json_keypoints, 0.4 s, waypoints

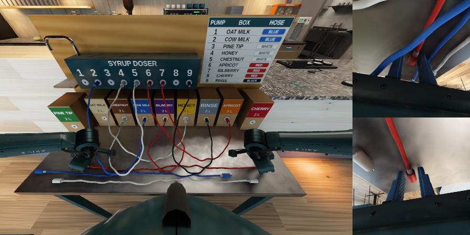R 350 -358 815, 0 -50 -87, 100 1 0, 26. L 360 392 816, 4 50 -86, -100 7 -1, 26. Base. Head 0 41. Camera 113 0 1301, 75 0 -66, 0 -100 0
{"right": {"points": [349.7, -297.8, 919.2, 327.4, -358.1, 815.4, 372.9, -357.8, 815.4]}, "left": {"points": [354.5, 332.1, 919.2, 336.5, 393.9, 815.3, 382.7, 390.9, 815.8]}, "base": [0.0, 0.0, 0.000], "head": [0.001, 0.722]}

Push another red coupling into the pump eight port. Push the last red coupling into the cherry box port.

{"right": {"points": [350.5, -297.8, 917.4, 340.0, -358.0, 813.6, 360.0, -357.8, 813.4]}, "left": {"points": [354.5, 333.1, 916.7, 349.5, 393.2, 812.5, 369.8, 391.8, 812.7]}, "base": [0.1, 0.0, 0.000]}
